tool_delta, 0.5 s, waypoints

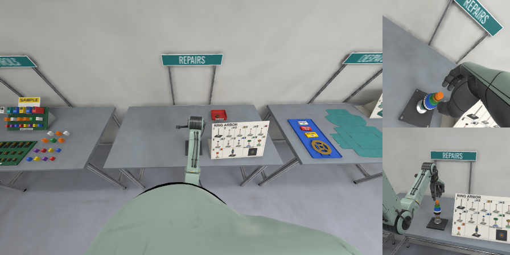R 19 708 538, 0 100 0, 12 0 99, 43, tips 19 25 148, 31 87 150, 9 87 150, -13 48 80. Base. Head -18 51. Camera 954, 0 78 63, 100 0 0

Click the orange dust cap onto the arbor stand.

R495417448500500500501t500500500i500500500m500500500r500501500 B500500500
